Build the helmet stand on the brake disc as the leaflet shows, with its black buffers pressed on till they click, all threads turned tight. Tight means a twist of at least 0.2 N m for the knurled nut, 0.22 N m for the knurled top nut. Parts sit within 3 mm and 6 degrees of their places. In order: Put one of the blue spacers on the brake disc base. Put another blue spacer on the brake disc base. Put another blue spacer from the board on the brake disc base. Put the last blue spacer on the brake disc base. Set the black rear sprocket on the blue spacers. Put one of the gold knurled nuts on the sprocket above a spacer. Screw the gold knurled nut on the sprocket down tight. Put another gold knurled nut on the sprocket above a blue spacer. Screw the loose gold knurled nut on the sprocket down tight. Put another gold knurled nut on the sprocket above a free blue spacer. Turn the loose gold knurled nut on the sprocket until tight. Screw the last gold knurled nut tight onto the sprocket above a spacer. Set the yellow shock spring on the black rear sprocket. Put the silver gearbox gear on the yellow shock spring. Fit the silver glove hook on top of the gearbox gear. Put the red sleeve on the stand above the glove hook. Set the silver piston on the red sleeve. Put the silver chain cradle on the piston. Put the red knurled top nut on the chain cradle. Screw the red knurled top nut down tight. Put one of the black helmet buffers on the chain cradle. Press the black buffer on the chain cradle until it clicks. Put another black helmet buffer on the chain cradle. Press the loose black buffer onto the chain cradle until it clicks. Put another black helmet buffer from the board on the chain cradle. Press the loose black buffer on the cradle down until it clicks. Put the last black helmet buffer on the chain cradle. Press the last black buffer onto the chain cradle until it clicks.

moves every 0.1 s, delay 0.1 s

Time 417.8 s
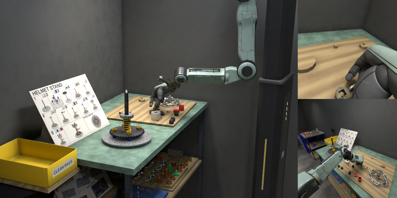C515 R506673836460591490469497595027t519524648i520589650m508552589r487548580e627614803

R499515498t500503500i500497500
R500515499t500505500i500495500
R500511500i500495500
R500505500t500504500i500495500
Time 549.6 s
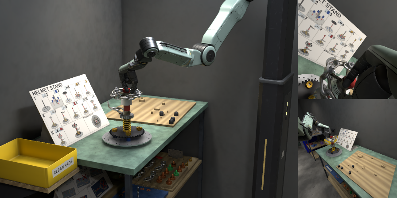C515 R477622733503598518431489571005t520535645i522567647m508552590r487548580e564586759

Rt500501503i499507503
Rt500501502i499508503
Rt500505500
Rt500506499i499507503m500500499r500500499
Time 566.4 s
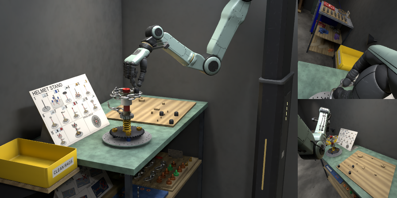C515 R486615732499599488424491435001t520541649i521571650m508552590r487548580e576604789

R501502500t500504500i501496500
R501506500t500504500i500496500
R500509500t500504500i500496500
R499510500t500504500i500496500
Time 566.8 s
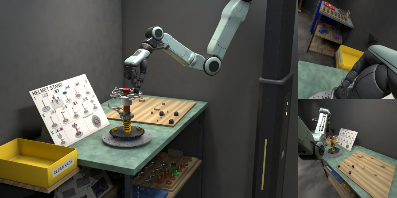C515 R486616732499599488424491435000t519546649i522567650m508552590r487548580e576604789

R500511500t500506498i501493498m500500499r500500499
R500514500t502522491i504478491m500500497r500500497
R500517500t504536482i507465481m500499496r500500496
R499518500t505540479i508460477m500500496
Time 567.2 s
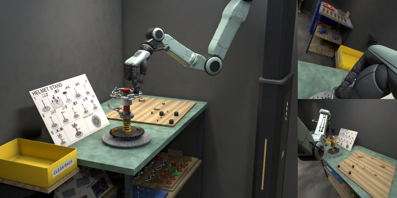C515 R486617732498599487424490435000t520549648i522565650m508553588r487548578e577604789

Rt504535483i507464481m500500496r500500496
Rt504531486i506468484m500500496
Rt503526489i505473487m500500496r500500497
Rt502521491i504477490m500500496r500501497
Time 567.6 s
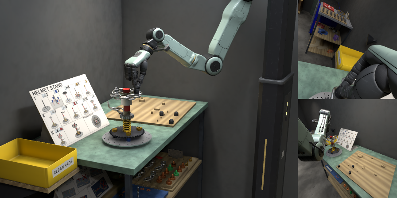C515 R486617732497599486424489435000t520549648i522565650m508552583r487548574e577605789

R500516499502500498500t502518493i504480492
R499507499503500496500t501513495i502486494m500500501r500500501
R500498498504499495500t499504499i499494498m500500506r500499505
R500497497t498493500i496504499m500500507r500499507
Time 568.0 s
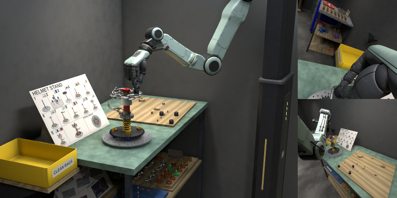C515 R486617732500599489424493435000t520550648i524565651m508552581r487549572e576604789

R501497499t500489501i498509500m499500507r500500506
R502498501500500499500t500487501i498512500
Rt500487500i498512500m500500503
R499500500500500500500t500492500
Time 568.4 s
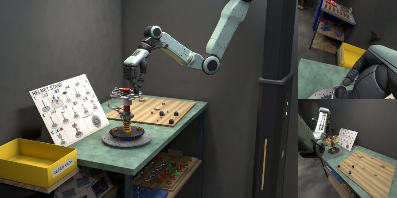C515 R486616732502600490424496435006t519538649i521574650m508552589r487549579e574603788

Rt500496500
hold
R501500501
R501504501
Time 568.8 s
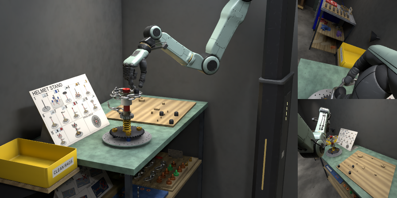C515 R486616731502600491424496435015t519532649i520580650m508552590r487549579e574603788

R500509501
R500511500
R500510499
hold
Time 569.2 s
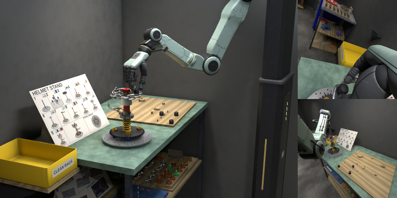C515 R486620732502600491424496435015t519532649i520580650m508552590r487549579e575604788

R500501500
hold
Rt500505500i500498500
Rt500507500i500496500
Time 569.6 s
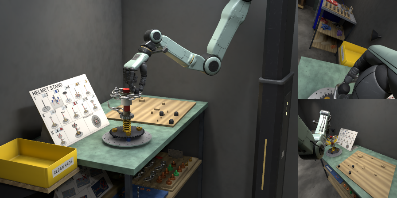C515 R486620732502600491424495435015t519532649i520580650m508552590r487549579e576604788

hold
Rt500502500i500496500
Rt500503499i500498500
Rt501506498i501496499m500500497r500500497
R500499500m500499496r500500496
R500498500t501507499i501494499
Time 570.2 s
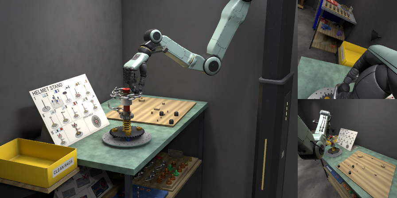C515 R486620732502600491424495435008t519537649i521577650m508552589r487549579e576604788

R500496500m500500496r500500497
R500494500m500500496r500500497
Rm500500496r500501497
hold
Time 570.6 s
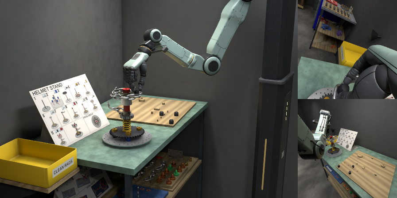C515 R486619732502600491424495435008t519537649i521576651m508552584r487549574e575604788

Rt500508498i500495499m500501498r500501498
R500500500
hold
Rt501503499i501497499
Rt501500500i501500500m500499501r500500501
Rt500499500i500501500
Rt500499500
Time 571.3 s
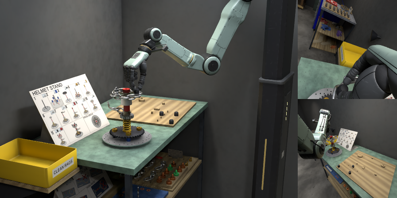C515 R486619732502600490424495435007t519538649i521576651m508552582r487550572e575603788

Rt500499500i499501500
Rt500498500i500502500
Rt500494500i499505500
Rt500495500m500500503r500499504
Rt500497500i499502500m500499504r500499505
Rm500499504r500499506
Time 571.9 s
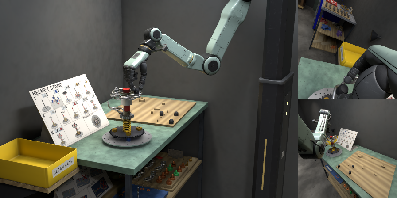C515 R486619732502600491424495435015t519532649i520580651m508552583r487549574e575603788

R500502500m500500503
R500506500m500500503
R501506501m499501502r500500501
R501503501m499501502
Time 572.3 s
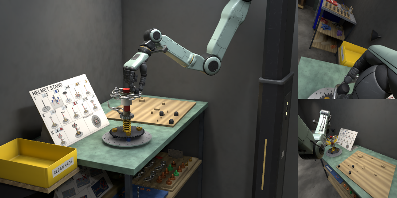C515 R486620732502600491424496435014t519532649i520580651m508551587r487549579e575604788

R502500502
Rm500501502
R502500502m500501501
R503500502i500499499
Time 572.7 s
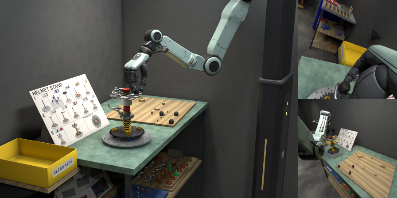C515 R486621732502600490424495435015t519532649i520581651m508552589r487549579e576604789

Ri500498499
hold
R501500501i501496499
Ri501495499
hold
Ri500494499
R502500502
R503500503i500493499
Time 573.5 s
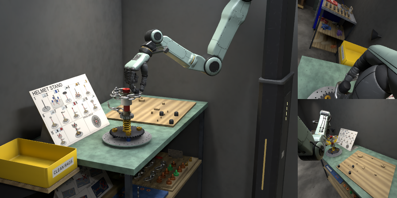C515 R487621733502600490424495435016t519532649i520582650m508553590r487549579e577605789

R504500503
R504500503i501491499
Ri501490498
Ri501488498
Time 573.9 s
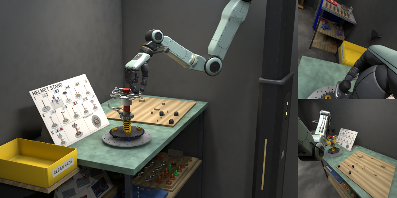C515 R487621733502600490424495435017t519532649i519585651m508553590r487549579e578605789

Ri502487497
Ri502486497
R501500501i502486497
R500500500i502485497
R499500499i502485497
R498500498
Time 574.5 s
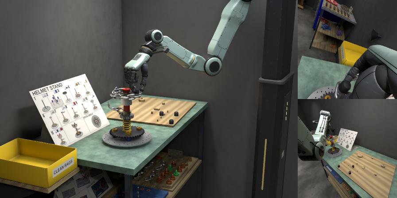C515 R487621733502600490424495435016t519532649i520582650m508552589r487549579e577605789

R498494498i502488497
R500485499
R501477500i501492497
R501476501i500496498
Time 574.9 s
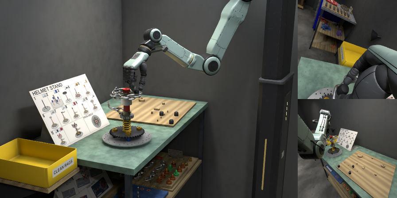C515 R486618732502600491424495435012t519532649i521573649m508552589r487549579e575603788

R500482501i498507502
R499492500i498510503
Ri498509503
Ri499505501
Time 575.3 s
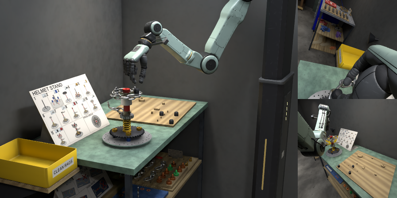C515 R486611732502600491424495435012t519532649i521575649m508553590r487549579e572602787

hold
R506499507t501499500i500503500
R515499520499499500500t500498500
R523504531498497500500i500503500
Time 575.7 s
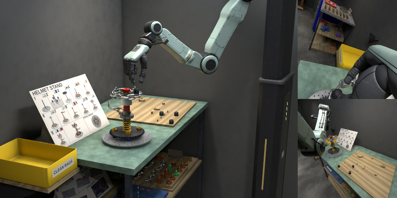C515 R487611733502600491424495435015t519532649i520580650m508553590r487549579e573602787

R528514538498497500500
R529524539498497499500
R528530537499497498500
R525534534499497498500
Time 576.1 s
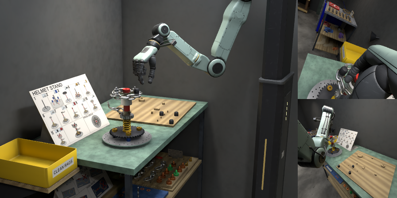C515 R498616748502599487427493432018t519531649i520582650m508553590r487549579e585609796

R523536532500497498500
R523537532500498498500
R523538532500498499500
R523539532500498499500
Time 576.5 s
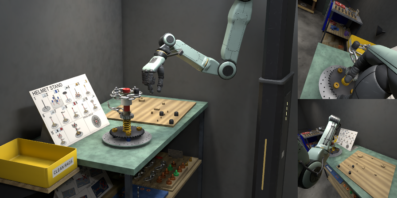C515 R509631762505599486430494429018t519531649i520582650m508553590r487549579e601613803

R523538531500498499500
R522538531500498499500
R521539532500497499500
R521539532500497498500
